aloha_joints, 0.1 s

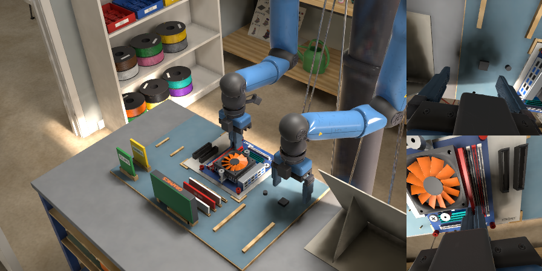R joints -10 -8 117 0 -109 10, 375 -162 76, 1 0 -100, 1 -100 0, 5. L joints -18 3 107 0 -110 18, 429 101 83, 0 0 -100, 0 -100 0, 94. Torso joints 790. Base. Camera 1231 686 1088, -51 -59 -63, -71 70 -9
[-0.319, 0.052, 1.864, 0.000, -1.918, 0.319, 1.00, -0.176, -0.142, 2.050, 0.003, -1.898, 0.171, 0.06, 0.790, 0.000, 0.000, 0.000]

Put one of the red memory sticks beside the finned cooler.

[-0.319, 0.053, 1.863, 0.000, -1.917, 0.319, 1.00, -0.180, -0.139, 2.046, -0.004, -1.903, 0.172, 0.22, 0.790, 0.000, 0.000, 0.000]
